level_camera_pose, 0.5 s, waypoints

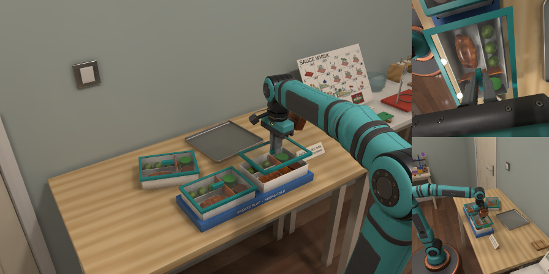R 208 687 1067, 0 100 1, -52 -1 85, 11. Base. Camera 812, -2 51 86, 100 4 0
R552672517500600501448499585011 B500500500

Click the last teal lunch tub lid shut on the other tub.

R551673515500600500448499585000
